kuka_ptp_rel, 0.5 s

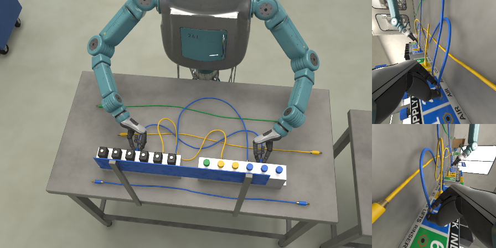R joints 41 47 -45 88 84 -36 -96, 592 -232 49, 75 1 -66, -2 100 0, 4, tips 15 34 124, 16 60 125, 7 45 62. L joints 30 44 -23 88 83 -47 -104, 585 287 53, 76 1 -65, -1 100 0, 2, tips 10 -34 125, 16 -57 126, 6 -45 63. Torso joints 355. Base. Camera 1147 112 1427, -45 -10 -89, -13 99 -4

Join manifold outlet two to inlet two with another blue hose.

R: PTP_REL {A1 0.87, A2 -1.11, A3 -0.02, A4 -1.84, A5 0.55, A6 -0.57, A7 -1.12}
R: GRIP(0.0)
L: PTP_REL {A1 1.37, A2 -0.95, A3 -0.42, A4 -1.98, A5 0.16, A6 -0.45, A7 -0.96}
L: GRIP(0.0)
SET_base({forward -0.4, left 0.0, turn_left 0.02})
